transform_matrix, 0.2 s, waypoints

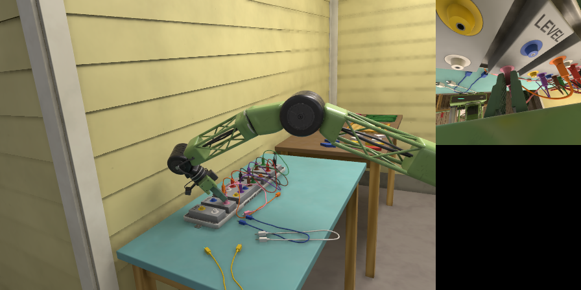R 993 107 874, -44 -44 -78, 71 -71 0, 11. Base. Camera 357 1053 1400, 55 -80 -26, -83 -55 -8
matrix: 0.552 0.709 -0.439 0.993 0.555 -0.705 -0.440 0.107 -0.622 -0.001 -0.783 0.874; gripper: 0.011
base: 0.000 0.000 0.000

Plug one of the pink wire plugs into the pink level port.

matrix: 0.551 0.712 -0.435 0.993 0.559 -0.702 -0.441 0.107 -0.619 0.000 -0.785 0.874; gripper: 0.022
